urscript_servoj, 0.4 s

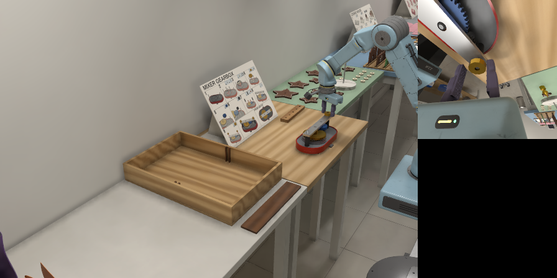R joints -12 28 -26 108 2 55 73, 527 -66 958, 0 0 -100, 94 -35 0, 40. Torso joints 489. Base. Camera -121 1568 1702, 56 -70 -46, -79 -61 -4
servoj([-0.2041, 0.4916, -0.4598, 1.8865, 0.0295, 0.9685, 1.2709])
rq_move(114)
set_torso([0.489])
set_base([0.000, 0.000, 0.0000])

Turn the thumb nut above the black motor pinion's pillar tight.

servoj([-0.0599, 0.4572, -0.2211, 1.8970, -0.1135, 0.9352, 0.5677])
set_base([0.000, 0.000, -0.0001])
